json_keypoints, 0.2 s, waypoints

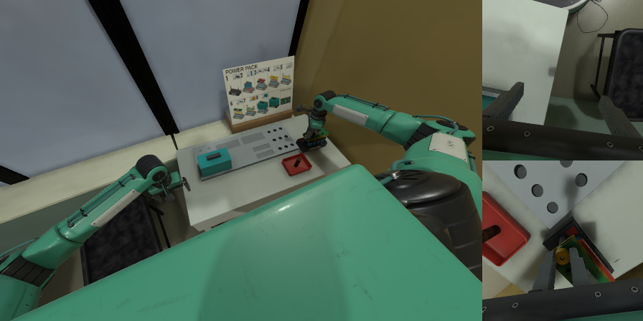R 516 -603 853, -1 0 -100, 82 -57 0, 21. L 473 123 845, 0 0 -100, 0 100 0, 110. Base. Camera 119 -30 1495, 50 -23 -83, -41 -91 0
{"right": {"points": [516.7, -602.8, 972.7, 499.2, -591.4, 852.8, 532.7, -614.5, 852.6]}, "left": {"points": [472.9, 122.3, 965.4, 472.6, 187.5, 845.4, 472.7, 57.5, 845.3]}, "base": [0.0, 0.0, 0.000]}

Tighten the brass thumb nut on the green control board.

{"right": {"points": [515.9, -602.9, 971.3, 495.1, -588.8, 851.2, 536.6, -617.9, 851.3]}, "left": {"points": [473.1, 122.2, 965.3, 472.8, 187.3, 845.3, 472.8, 57.3, 845.3]}}
